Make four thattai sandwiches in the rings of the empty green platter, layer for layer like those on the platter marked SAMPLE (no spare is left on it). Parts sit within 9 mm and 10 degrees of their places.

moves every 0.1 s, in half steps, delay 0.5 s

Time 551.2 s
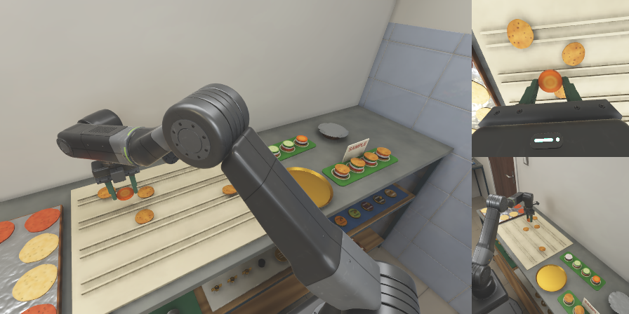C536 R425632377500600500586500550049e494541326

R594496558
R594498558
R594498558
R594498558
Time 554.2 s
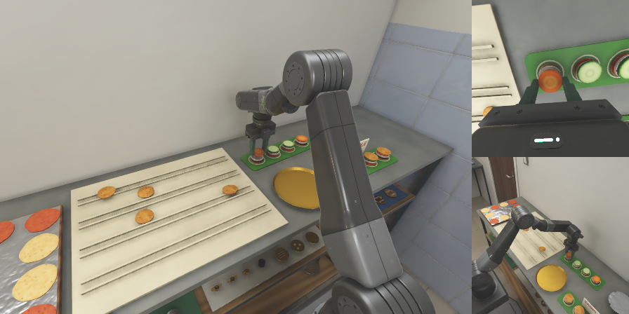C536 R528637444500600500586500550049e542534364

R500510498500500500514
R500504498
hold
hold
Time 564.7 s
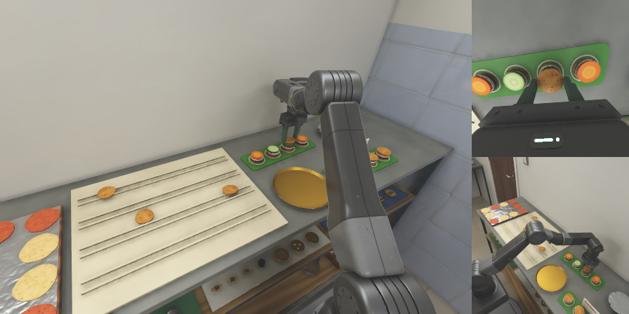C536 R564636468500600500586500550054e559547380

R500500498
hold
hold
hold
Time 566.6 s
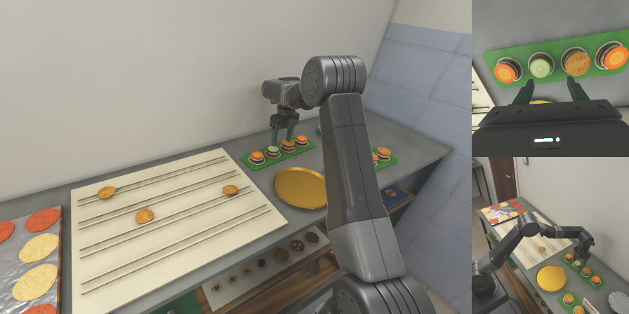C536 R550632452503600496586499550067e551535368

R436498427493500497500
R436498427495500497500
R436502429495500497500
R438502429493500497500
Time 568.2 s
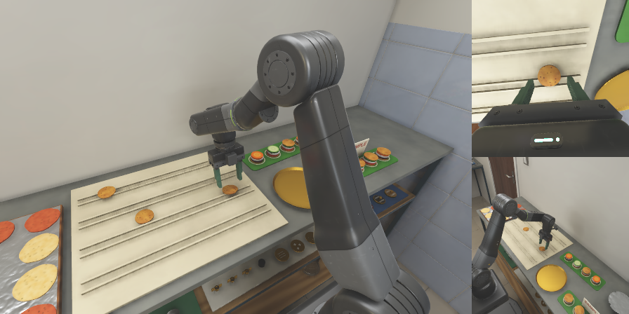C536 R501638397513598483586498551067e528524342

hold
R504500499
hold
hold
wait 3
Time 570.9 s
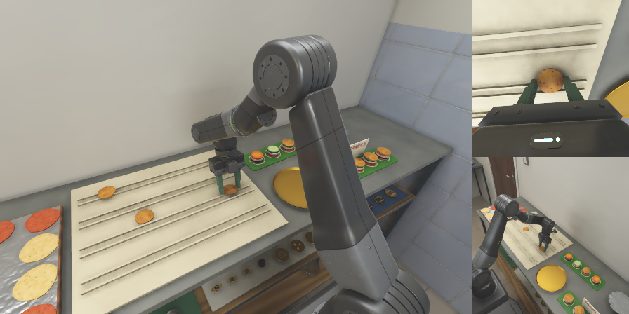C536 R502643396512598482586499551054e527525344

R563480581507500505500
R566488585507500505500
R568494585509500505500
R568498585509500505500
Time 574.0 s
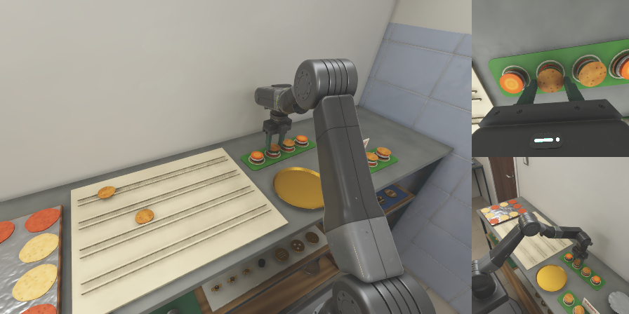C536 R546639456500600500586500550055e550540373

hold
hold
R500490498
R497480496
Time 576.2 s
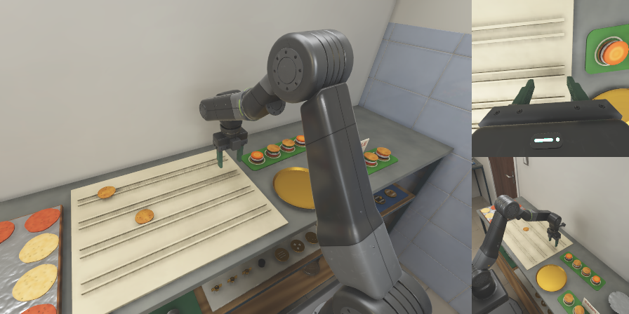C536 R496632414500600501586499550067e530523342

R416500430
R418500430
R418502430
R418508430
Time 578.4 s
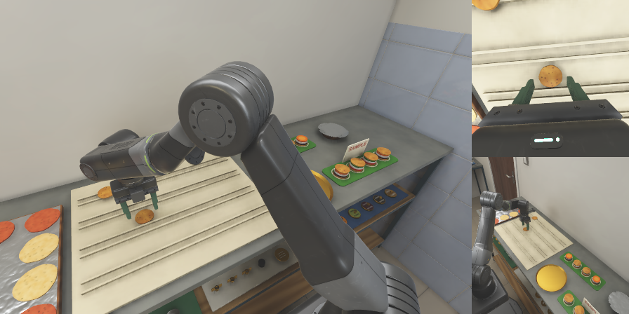C536 R437639365500600500586500550067e502531321

R504528499
R504528499
R502514500
R502506500500500500497
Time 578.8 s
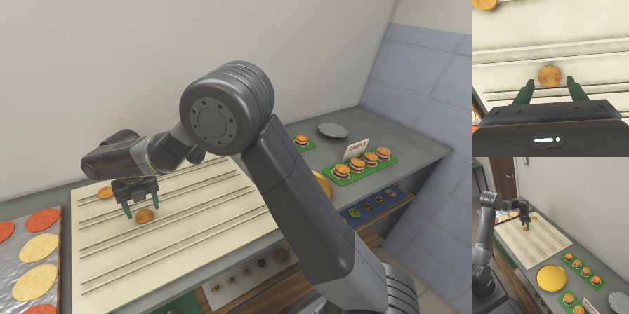C536 R437639365500600500586500550067e502531321

R502502500
R502500500500500500497
hold
R502498500500500500497
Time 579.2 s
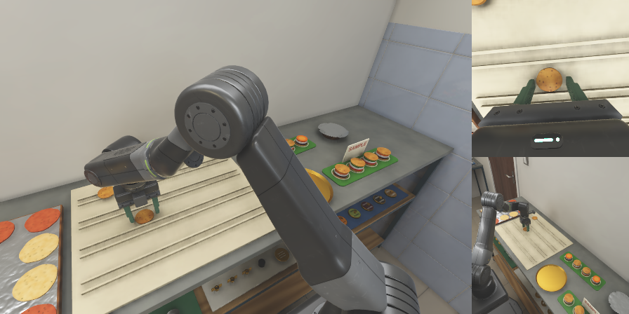C536 R438645365500600500586500550064e500533322

hold
R502498500500500500497
R502492500
R504482499
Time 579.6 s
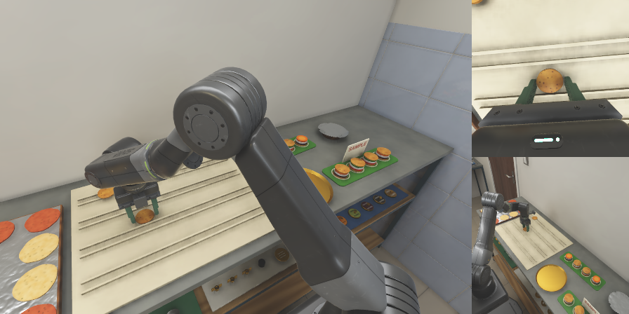C536 R438645365500600500586500550058e500533322

R506466501500500502496
R511456506500500502509
R530450522
R549452539
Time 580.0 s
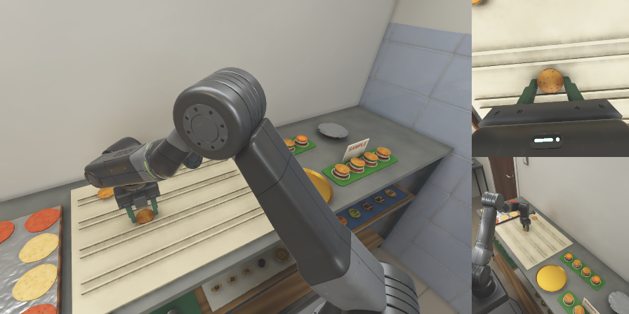C536 R437645365501600500586499550054e500533322

R567462556
R579476565
R583486568
R584492570
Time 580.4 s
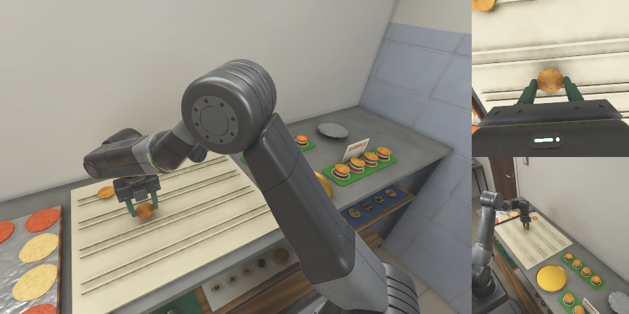C536 R440637368500600500586500551054e505529322

R584496570
R583498568
R583498568
R584498570
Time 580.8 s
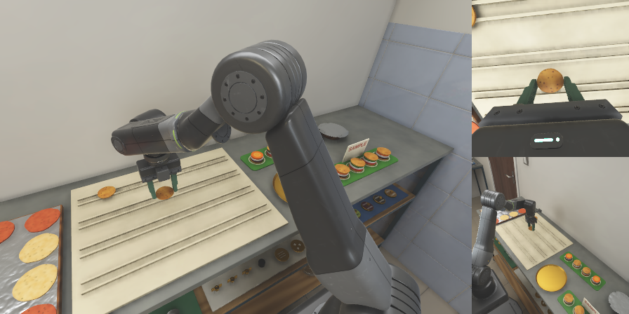C536 R456631381499600500586500551055e514524327

R584498570
R584498570
R581498568
R581498568
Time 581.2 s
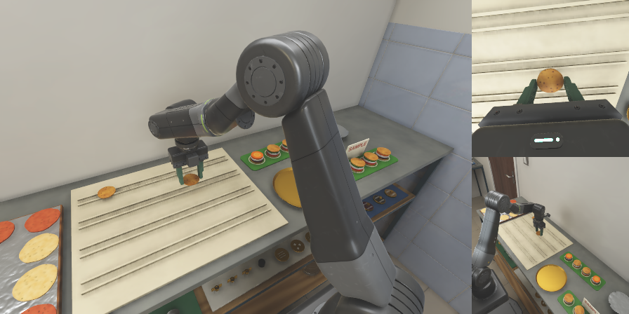C536 R474630397499600500586500551055e522523334

R583498568
R584500570
R582502570
R581504568
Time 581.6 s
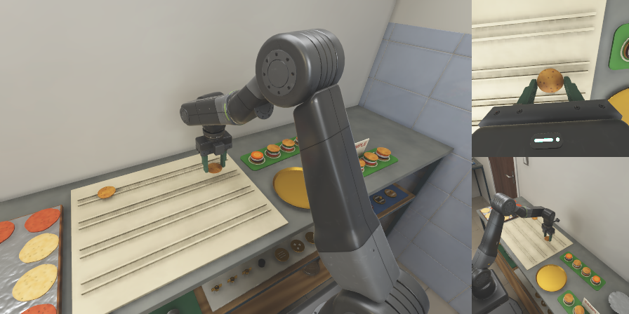C536 R492630412499600500586501551055e529523342

R579508563
R572512558
R558512548
R544514536
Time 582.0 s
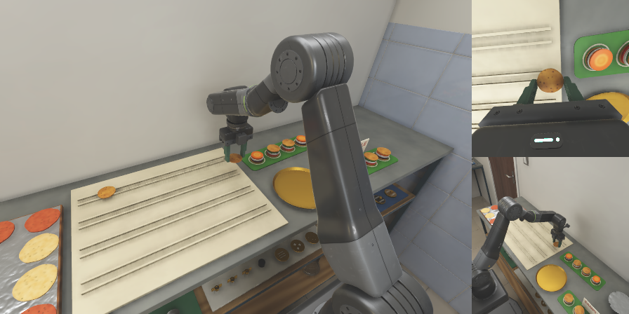C536 R507631426499600500586501551055e534525349

R528512522
R514508512
hold
R502500498
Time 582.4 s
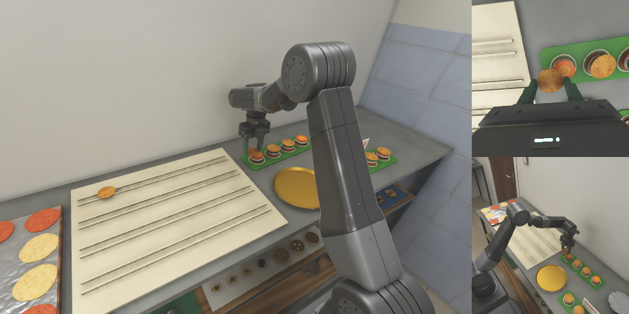C536 R525633441499600500586501551055e542531361

hold
R500498498
hold
hold
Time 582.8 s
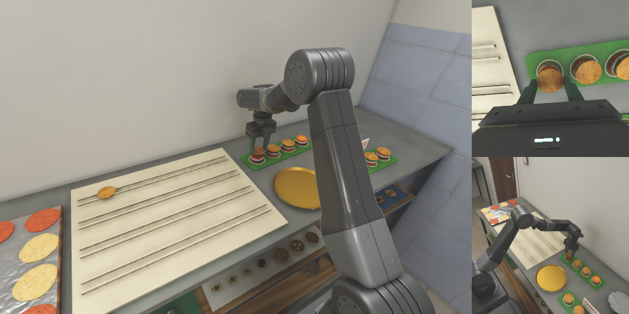C536 R529635445500600500586500551055e543533364

R497500496
hold
hold
R500498498
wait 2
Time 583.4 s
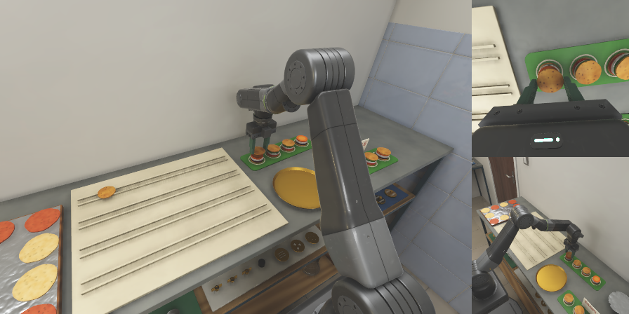C536 R529635445500600500586500550055e543533364

R500508498
R500518498
R500518498
R500512498500500500513
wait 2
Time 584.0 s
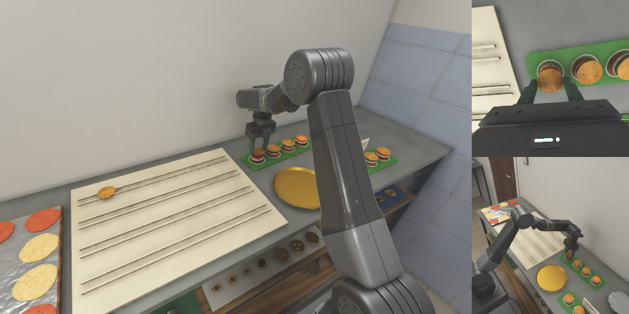C536 R529636444500600500586500550055e543533364

hold
hold
hold
hold
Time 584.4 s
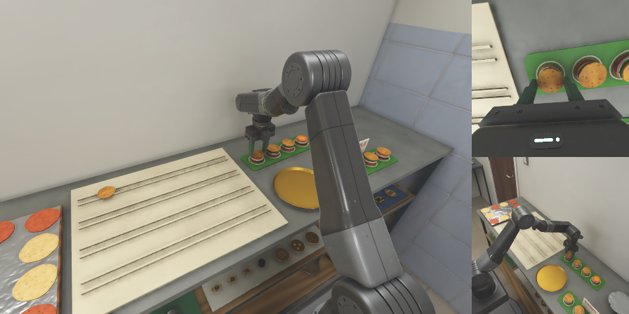C536 R528639444500600500586500550055e542535365

hold
hold
hold
R500490498
R497480496
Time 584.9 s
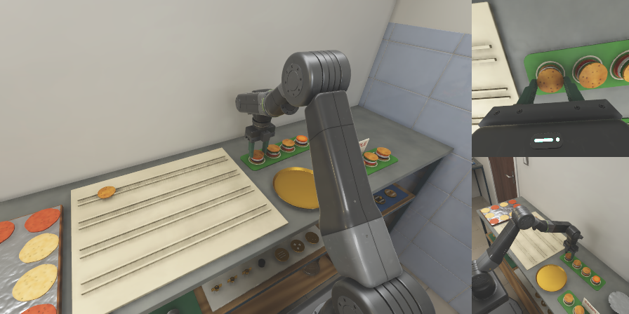C536 R528639444500600500586500550068e542534365

R482472491
R461468482
R435474470
R417482460502500500500
R406490456502500502500
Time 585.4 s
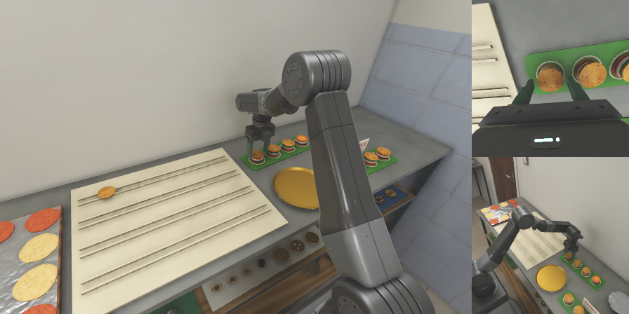C536 R528637444500600500586500550068e542534364

R402494454502500502500
R400496455502500502500
R400498455
R400498455502500502500
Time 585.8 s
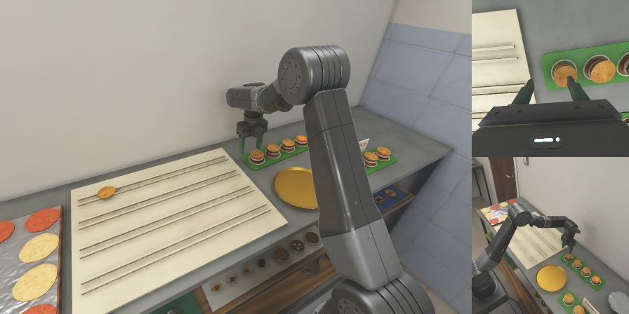C536 R515632439500600501586500551068e537531359

R400498455
R402498454502500502500
R402500456
R402498456503500504500
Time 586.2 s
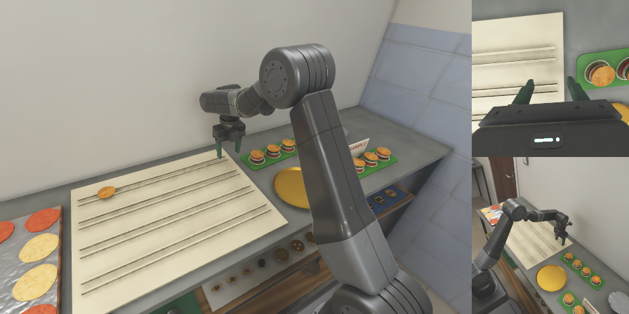C536 R493632429499600502586500550068e528530352

R402498454
R402498454
R402500454500500502500
R402500456502500502500
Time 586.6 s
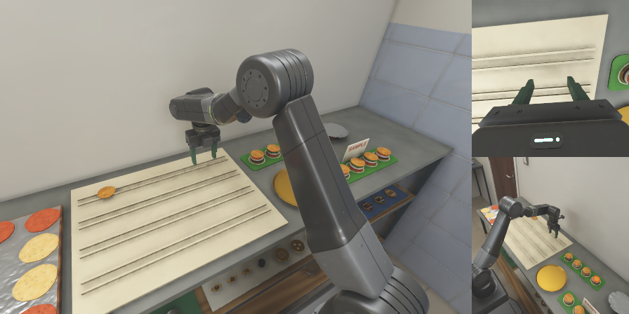C536 R471632419499600504586499550068e518533347

R402498456502500502500
R402498454
R402500454503500504500
R402502456
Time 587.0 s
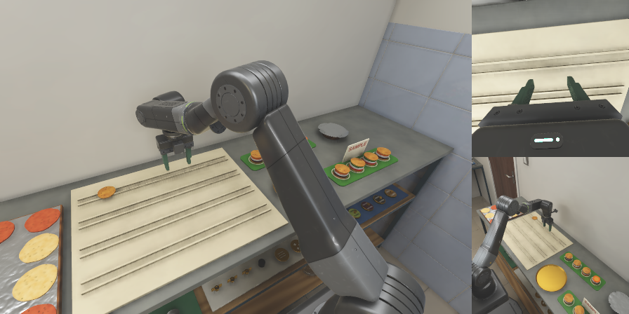C536 R452632411498600505586500550068e510536343

R404504456
R409510459502500502500
R417514462
R435516470
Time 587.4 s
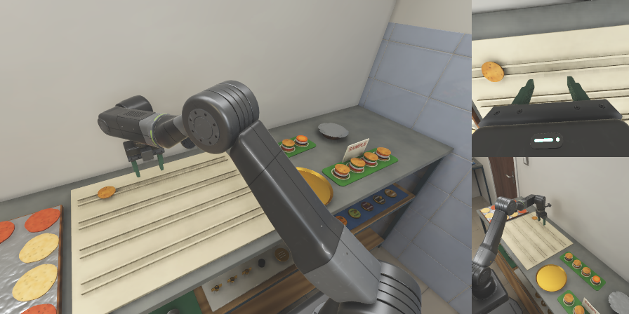C536 R427632400497600507587499550068e496546337

R452518477500500502500
R472514486
R484508490
hold
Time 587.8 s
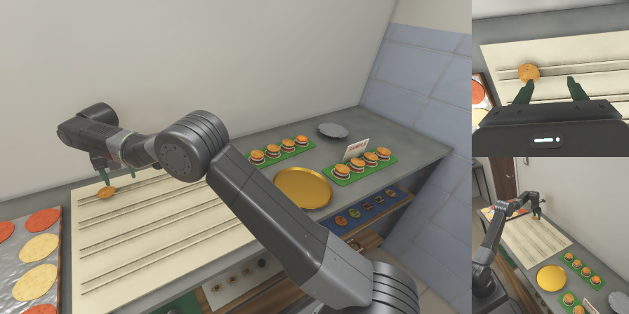C536 R407634391496600508587499550068e484560333

hold
hold
hold
hold
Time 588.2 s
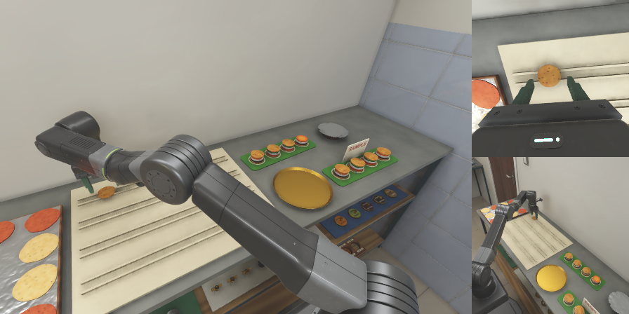C536 R399638387496600508587500550068e479568332

R506498501
hold
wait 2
R502512500500500502497
R502526502
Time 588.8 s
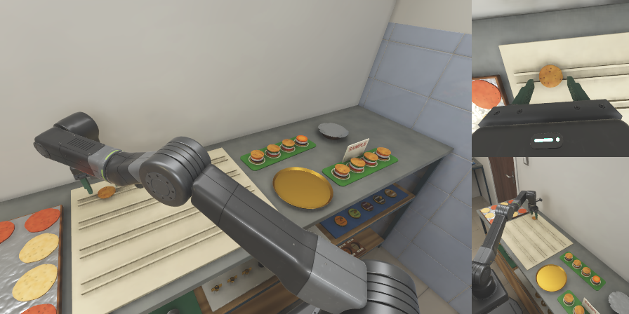C536 R399638387496600508587500550068e479568332

R502526502
R502516502
R502506500500500500497
R504502499
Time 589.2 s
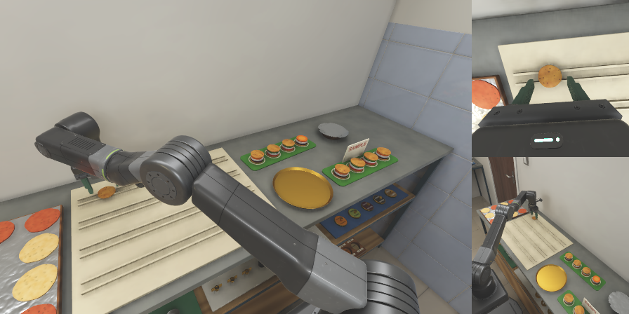C536 R399638387495600508587500550068e479568332

R502500500500500500497
R502498500
R502498500500500500497
hold
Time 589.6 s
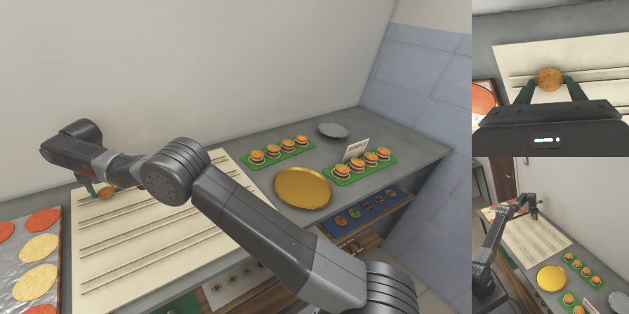C536 R399643388495600508587500550061e478569332

R504498499502500500497
hold
hold
hold
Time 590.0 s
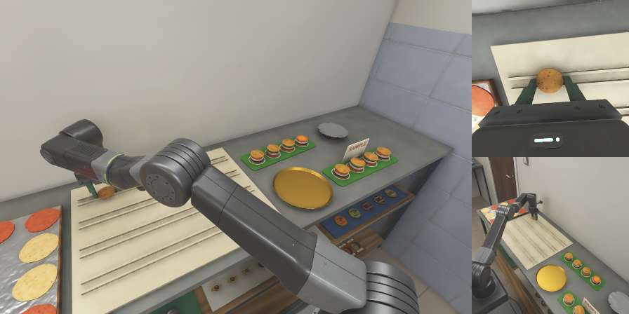C536 R399644388495600508587500550055e478570333

hold
R502490498
R504482497
R508468501
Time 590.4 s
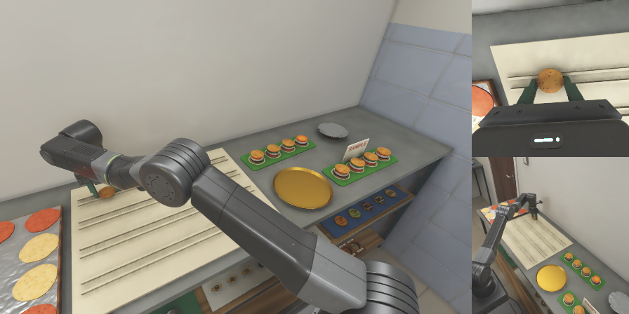C536 R399643388495599509587500550054e478570332

R517456505
R539452516
R563458529
R581468540
R594478544
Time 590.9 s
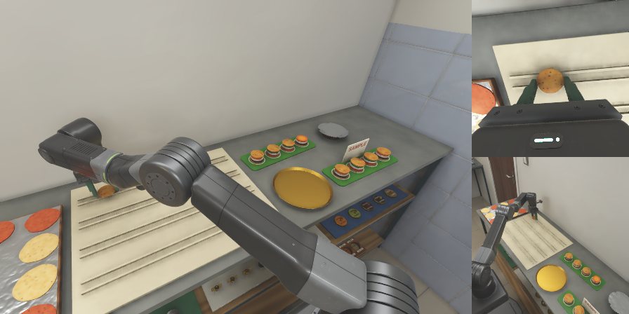C536 R399640388495599509587499550054e479568332

R598488546
R598494547
R598498547
R600496547
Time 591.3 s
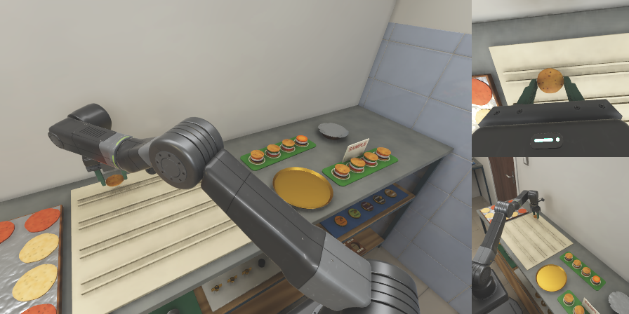C536 R411632394495599509587500550054e487555334

R600496547500500500500
R598498547
R598498547
R598498547
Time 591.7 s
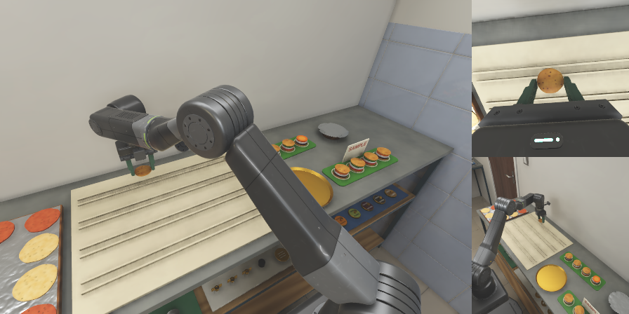C536 R432631404495599509587500550054e499543339

R598498547
R598498547
R598498547
R598498547
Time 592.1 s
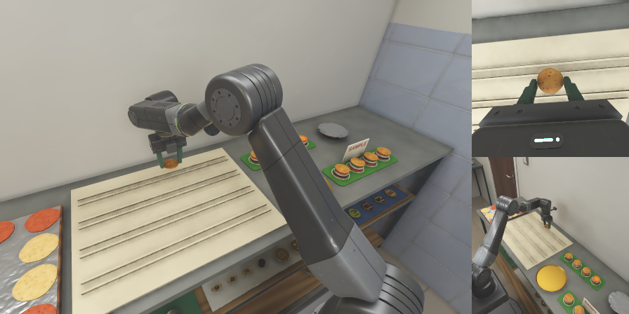C536 R454630415495599509587500550054e510536343

R598498547
R598498547
R598498547
R598498547
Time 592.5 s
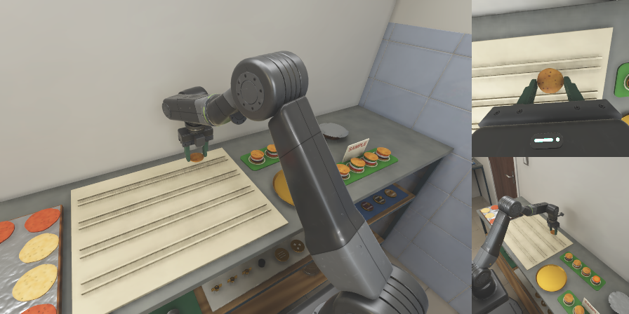C536 R472630424495599509587500550054e518533347

R598498546
R598498546
R596498546
R596500548
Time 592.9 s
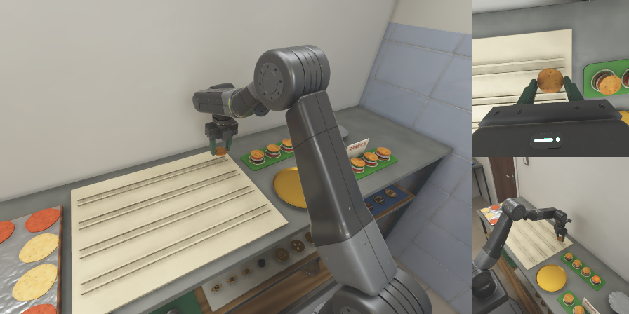C536 R496630437495599509587500550054e530531354

R598500547
R598498547
R596498546
R596498546
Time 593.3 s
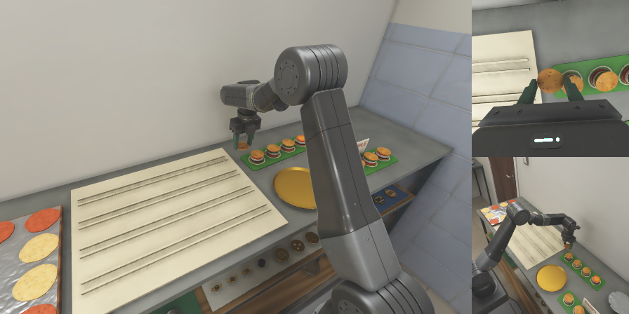C536 R515630446495599509587500550054e537531359

R596498546
R596500546
R596500546
R596502544
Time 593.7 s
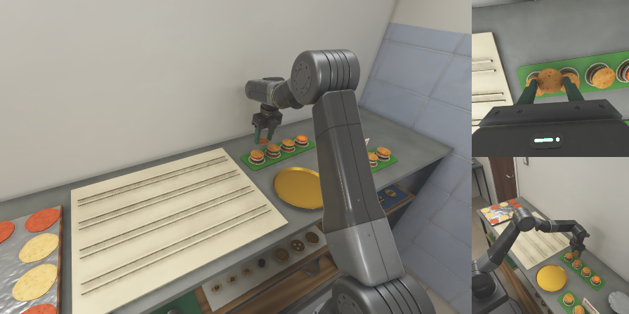C536 R539630458495600508587500550054e549535368

R592506542
R583512540
R568514532
R550514523
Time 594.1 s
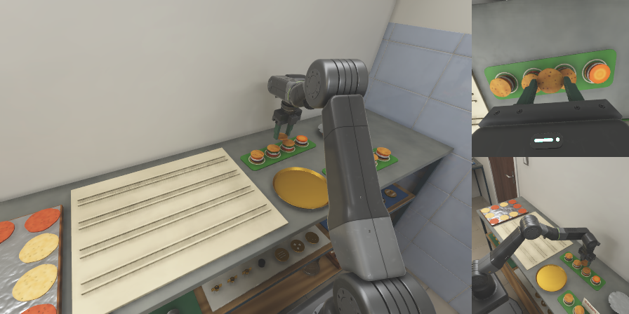C536 R560631469495599508587500550054e559542376

R530510514
R515508506
R506502501
hold
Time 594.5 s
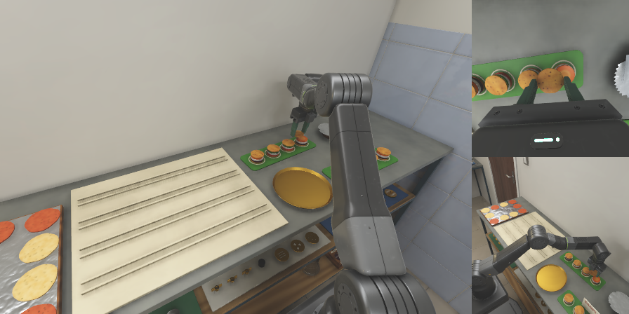C536 R577633477495600508587500550054e566549382

hold
hold
hold
hold
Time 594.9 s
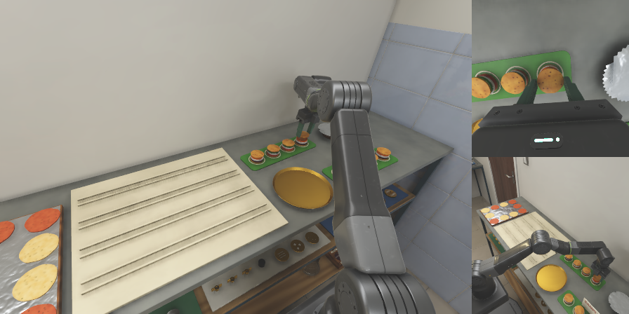C536 R583635480495600509587500550054e570555386

R495498495
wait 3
R500508498
R498518498
R498518498
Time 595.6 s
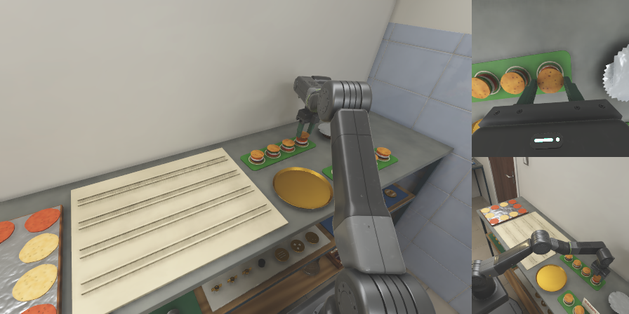C536 R582635480495599509587500550054e570555386

R498510498500500500513
hold
hold
hold
